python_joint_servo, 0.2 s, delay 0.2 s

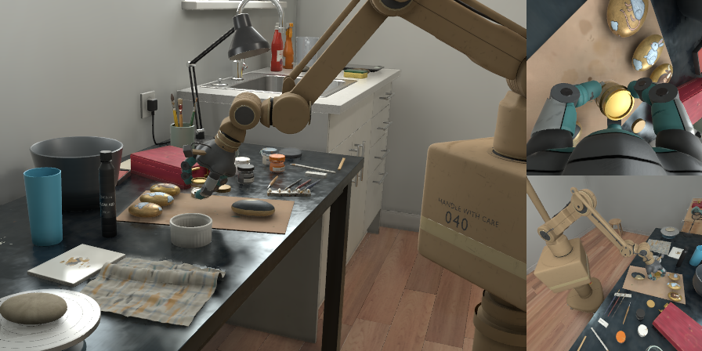R joints 31 64 142 -8 61 75, 648 -405 69, 36 -35 -86, -29 -92 26, 41, tips 0 -30 119, 27 16 118, -28 16 119. Torso joints 115. Camera 1178 902 504, -45 -85 -28, -89 46 3
arm.servo_j([0.546, 1.108, 2.484, -0.133, 1.058, 1.306])
arm.gripper.move(0.041)
arm.move_thumb(0.000, -0.030, 0.119)
arm.move_index(0.027, 0.016, 0.118)
arm.move_middle(-0.028, 0.016, 0.119)
torso.move(0.115)

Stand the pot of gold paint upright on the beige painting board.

arm.servo_j([0.552, 1.175, 2.519, -0.130, 1.058, 1.299])
arm.gripper.move(0.026)
arm.move_thumb(0.000, -0.022, 0.115)
arm.move_index(0.018, 0.011, 0.114)
arm.move_middle(-0.019, 0.011, 0.114)
